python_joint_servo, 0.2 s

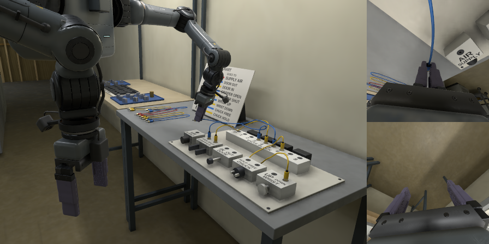R joints -34 97 8 136 -67 -14 136, 261 -383 157, 0 0 -100, 0 100 0, 94. L joints 91 59 -125 102 -73 1 -66, 342 406 90, -29 10 -95, -32 -95 0, 11. Torso joints 573. Base. Camera 549 -805 456, -21 93 -30, 97 23 1
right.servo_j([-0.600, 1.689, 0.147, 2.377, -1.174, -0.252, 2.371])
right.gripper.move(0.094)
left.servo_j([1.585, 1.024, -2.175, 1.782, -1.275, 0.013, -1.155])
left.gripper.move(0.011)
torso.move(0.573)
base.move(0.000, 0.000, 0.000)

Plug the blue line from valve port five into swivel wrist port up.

right.servo_j([-0.601, 1.689, 0.147, 2.378, -1.174, -0.252, 2.372])
left.servo_j([1.676, 1.111, -2.123, 1.882, -1.295, -0.015, -1.159])
left.gripper.move(0.000)
